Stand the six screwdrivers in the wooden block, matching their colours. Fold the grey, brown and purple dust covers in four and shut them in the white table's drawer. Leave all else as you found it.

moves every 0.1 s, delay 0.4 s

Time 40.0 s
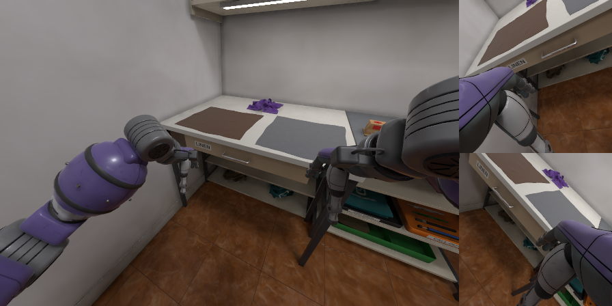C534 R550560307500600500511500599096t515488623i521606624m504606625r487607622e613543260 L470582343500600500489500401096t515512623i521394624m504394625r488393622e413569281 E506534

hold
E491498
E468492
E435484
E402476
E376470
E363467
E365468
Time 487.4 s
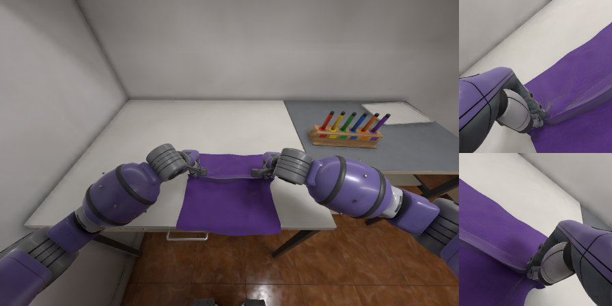C548 R535614332501600500505500600000t514540625i522549625m504549625r487547622e601569270 L470614334500600500496500400000t513461625i524453625m506450625r490457555e412584263 E500549

R500471507502499500500 L499471506
R500472507501499500500 L500471506501499500500e502489515
R500473508501498500500 L500473507501499500500e502488515
R500474512 L500475510501499500500
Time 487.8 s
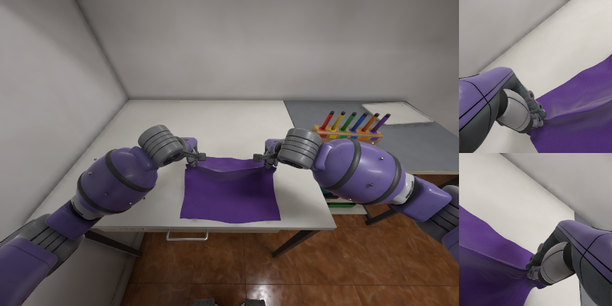C548 R535601334501600503503497600000t514540625i522549625m504549625r487547622e602564274 L470602336500600503498503400000t513461625i524453625m506450625r490457555e413581268 E500549

R500476515501500500500 L501475514502500500500
R500478518 L500476517
R500479520502500500500 L500478518501500500500
R500479520 L500479518
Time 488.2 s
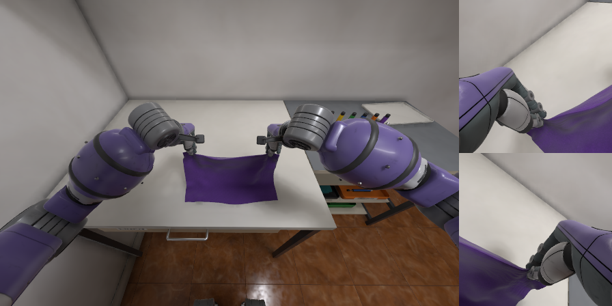C548 R535589338500600504501496600000t514540625i522549625m504549625r487547622e601559278 L470590340500600504499504400000t513461625i524453625m506450625r490457555e415576275 E500549

R500479520 L500479519501500500500
R500481521501500500500t508547471 L500480521502500500500
R500484523502500500500 L500483523502500500500
R500489526502500500500e492491510 L500490525
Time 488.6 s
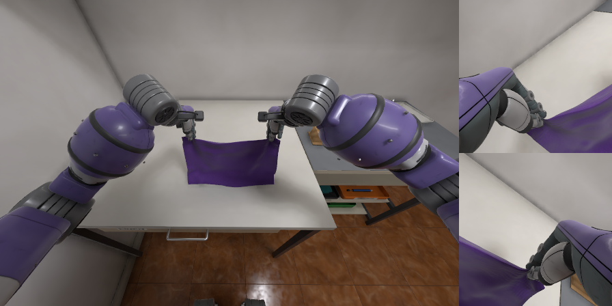C548 R535579347500600506501494600000t514540625i522549625m504549625r487547622e598555283 L471580348500600506499506400000t513461625i524453625m506450625r490457555e418571282 E500549

R500495527 L500496527502500500500
R501499525501500500500 L500499525
R500500521502500500500 L500499521
R500500516 L500499516
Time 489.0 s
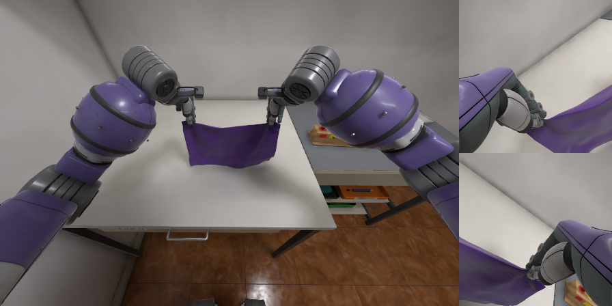C548 R535572357500600508501492600000t514540625i522549625m504550626r487547622e594551288 L471572358500600508499508400000t513461625i524453625m506450625r490457555e422566288 E500549

R500500511 L500499511501500500500
R501499506 L500500505
R500499502
L500500500
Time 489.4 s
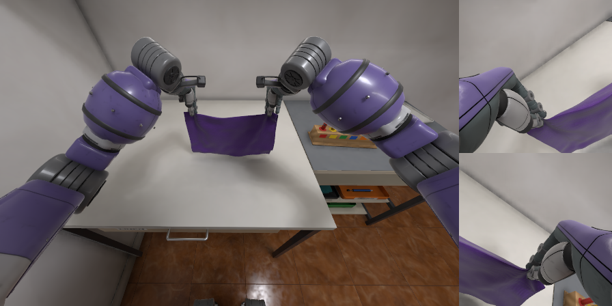C548 R535572366501600509501491600000t514540625i522549625m504550626r487547622e590550291 L471572367500600509499509400000t513461625i524453625m506450625r490457555e425564291 E500549

hold
hold
hold
hold
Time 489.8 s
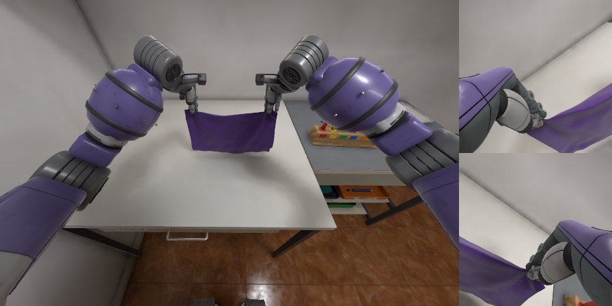C548 R535572368501600510501490600000t514540625i522549625m504550626r487547622e589550292 L471572369500600509499509400000t513461625i524453625m506450625r490457555e426563292 E500549

R500504493 L500504493501500500500
R501509486501500500500 L500509486502500500500
R501513481502500500500 L499513481502500500500
R501515477502500500500 L499515477502500500500
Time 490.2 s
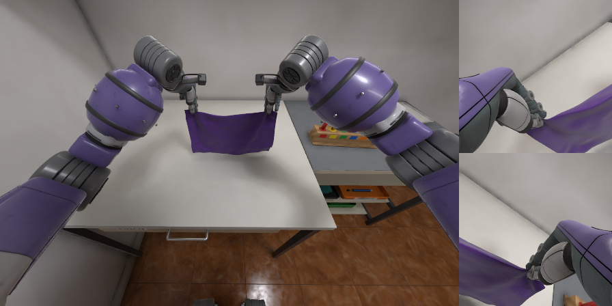C548 R535572368501600510501490600000t514540625i522549625m504550626r487547622e589550292 L471572369500600510499510400000t513461625i524453625m506450625r490457555e426563291 E500549

R501516475502500500500 L499516475502500500500e485513482
R500516475502500501500 L500516475502500500500
R500518476502500501500e513508485 L500518476502500500500
R500520477502500500500 L499520477502500500500
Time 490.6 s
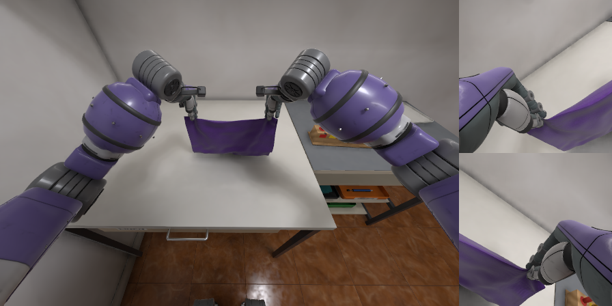C548 R536577360501599512501488599000t514540625i522549625m504550626r487547622e594554287 L470577361500599513500513401000t513461625i524453625m506450625r490457555e421569286 E500549

R500521478502500500500 L499521478502500500500
R500520480502500500500 L500521480502500500500
R500521480502500500500 L500521480502500500500
R500522479502500500500 L500521479502500500500
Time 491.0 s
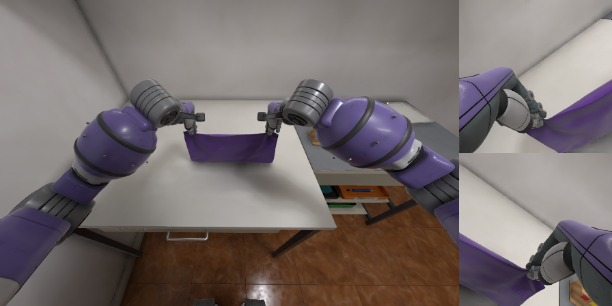C548 R536585350500599516501484599000t514540625i522549625m504550626r487547622e600558280 L470585350500599516500516401000t513461625i524453625m506450625r490457555e416575277 E500549

R500522479503500500500 L500522479502500500500
R500520480503500500500 L500521480502500500500
R500521480502500499500 L500522480502501500500
R499522479502500500500e505507486 L500522479503500500500e490505477
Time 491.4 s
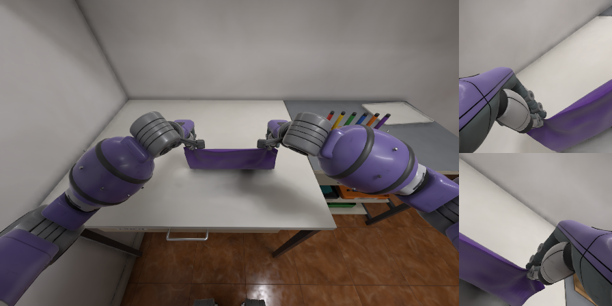C548 R536594341500598519501481598000t514540625i522549625m504549626r487547622e603563273 L470594341500598520500520402000t513461625i524453625m506450625r490457555e412580267 E500549

R500521479502500500500 L500520479
R500521478 L500521478501500500500
R500519478501500500500 L500519478501500500500
R500518477 L499518478
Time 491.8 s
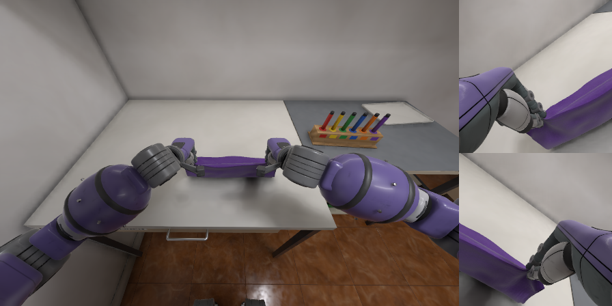C548 R536603332500597523501477597000t514540625i522549625m504549626r487547622e605567267 L470603333500597524500524403000t513461625i524453625m506451625r490457555e408583258 E500549

R500518477 L500518477
R499518477 L500518477501500501500
R500517476501501500500e502505487 L500517475
R500516475 L500516475501500500500
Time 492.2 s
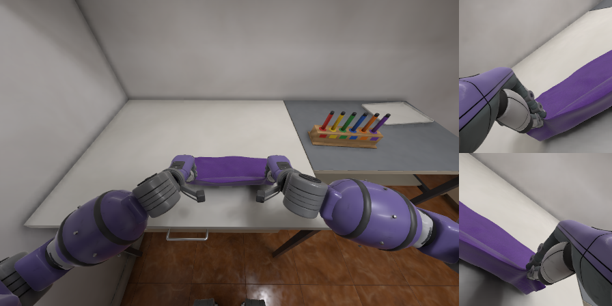C548 R536612322500597525501475597000t514540625i522549625m504549626r487547622e607571259 L470612323501597525500525403000t513461625i524453625m506451625r490457555e405585248 E500549

R500512478501500500500 L500512478
R500509481 L500509481501500500500
R500506484501500500500 L500506485e494497489
R500504489501500500500 L499505489501500500500e495497494
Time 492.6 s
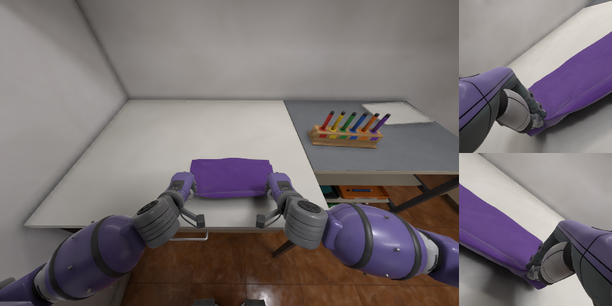C548 R535619311500597526501474597000t514540625i522549625m504549626r487547622e608573253 L470619312500596526500526404000t513461625i524453625m506451625r490457555e404586238 E500549

R499502495 Le497499496
L500501499
R500500500 L500500500
hold
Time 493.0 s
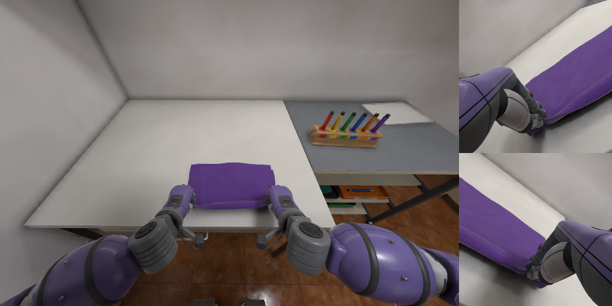C548 R535622305500596527501473596000t514540625i522549625m504549626r487547622e609575249 L470622305500596528500528404000t513461625i524453625m506451625r490457555e402585233 E500549

hold
L500500500
R500500499 L500500499499500500500
R500501495495500500500 L500500495495501500500
R500502490491500500500 L500501490490501500500
R500502489489500500500 L500501488488500500500
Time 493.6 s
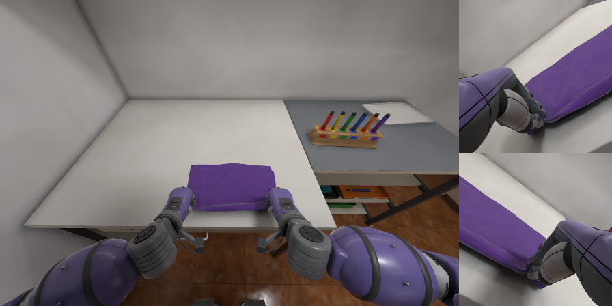C548 R535622304500596527501473596000t514540625i522549625m504549626r487547622e609575249 L470622305500596528500528404000t513461625i524453625m506451625r490457555e402585233 E500549

R500501489489500500500 L500501488489500500500
R500500493493500500500 L500500492493501500500
hold
hold
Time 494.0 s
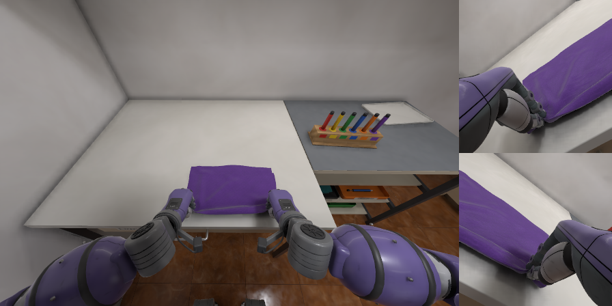C548 R535623300500599516501484599000t514540625i522549625m504550626r487547622e609574250 L470623301500599516499516401000t513461625i524453625m506450625r490457555e402585234 E500549

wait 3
L500501501
R499501500
L499500501
hold
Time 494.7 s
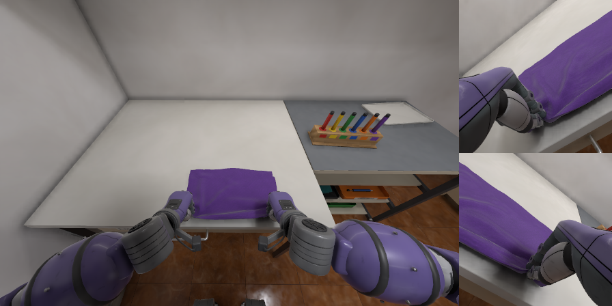C548 R535623298500599510501490599000t514540625i522549625m504550626r487547622e609574250 L470623299500600510498510401000t513461625i524453625m506450625r490457555e401585235 E500549

L500500500
Li491522487
Rt506540476i496477487m501489493r500503500 Lt507460477i494517491m498518488r500501501
Rt503516492i499496497m500504498r500512501 Lt504484492i499497500m500500496r500502505
